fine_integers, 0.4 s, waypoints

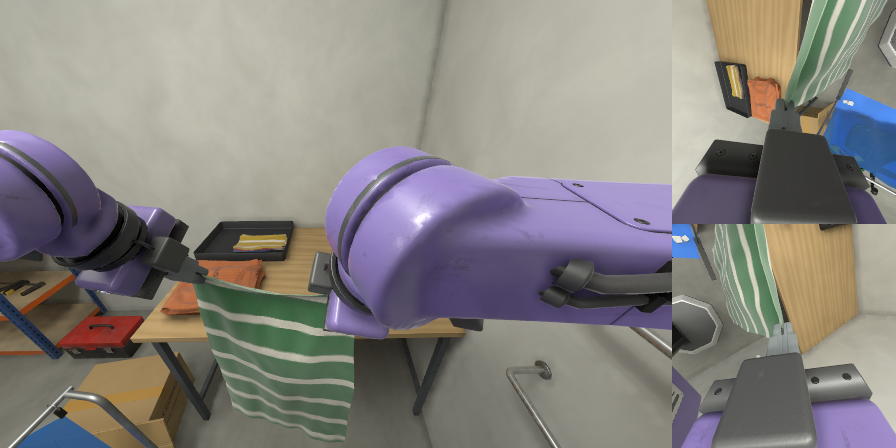R 349 -5 1339, 55 17 -82, 83 -15 53, 2. L 394 218 1336, 53 -9 -84, -83 14 -54, 2. Base. Head 0 30. Camera 135 1 1573, 87 0 -50, 0 -100 0
34886,-456,133916,20531,18633,7953,197,39430,21793,133604,-17484,20748,-6061,200,0,0,0,-1,5227

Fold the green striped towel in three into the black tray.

35374,-518,133676,20566,18676,7901,30,39940,21752,133446,-17532,20781,-6017,14,10638,278,557,168,5367
